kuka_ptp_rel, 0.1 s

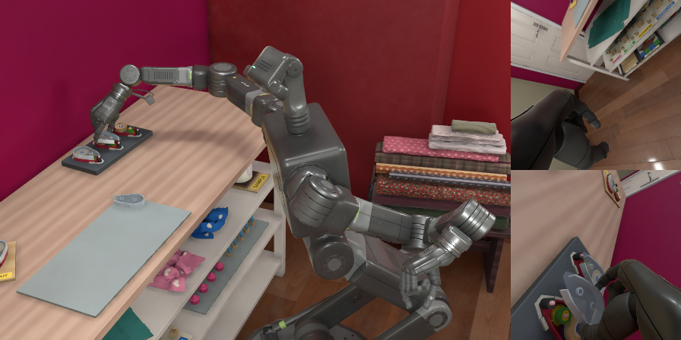R joints 106 70 -95 61 120 -58 -79, 597 -546 894, 33 -23 -91, 59 81 1, 35, tips 16 12 124, 15 79 126, 7 45 63, -10 42 56, -22 42 51. L joints -51 -6 130 117 118 -110 -85, -121 463 922, 11 40 -91, -97 26 0, 12, tips 15 -27 124, 16 -65 126, 7 -44 74, -10 -40 66, -21 -39 59. Torso joints 182. Base. Camera 401 1533 1941, -13 -85 -51, -99 16 -1

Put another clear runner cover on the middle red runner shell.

R: PTP_REL {A1 -0.70, A2 -0.62, A3 0.59, A4 -2.53, A5 0.66, A6 -0.44, A7 -1.43}
R: GRIP(19.9)
